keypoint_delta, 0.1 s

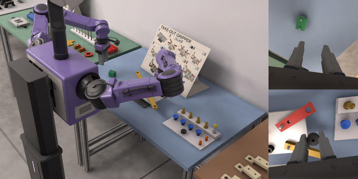R 159 978 1408, 0 100 0, 71 0 -70, 27. L -169 967 1727, 0 100 0, -41 0 -91, 40. Base. Camera 1938, 1 56 83, 100 -1 0

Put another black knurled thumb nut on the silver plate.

R492491521514500473486500527 L500500500 B500500500
